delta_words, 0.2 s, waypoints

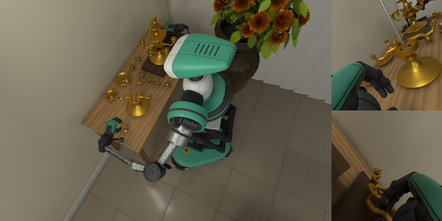R -115 1254 1368, -28 86 43, -87 -42 26, 23, tips 15 28 124, 23 66 126, 6 65 125, -10 40 66, -21 40 59. L -401 1180 494, 16 91 39, 6 38 -92, 22, tips 15 -28 124, 24 -65 125, 7 -66 125, -10 -40 66, -21 -39 59. Base. Camera 2022, -8 89 44, 100 9 0

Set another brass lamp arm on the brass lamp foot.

R left 4 down 7 away 1 tipaway 0 open 1t500500500i500499500m500500500r500500500l499500500 L right 0 close 1t500500500i500500500m500500500r500500500l500500500 B500500500
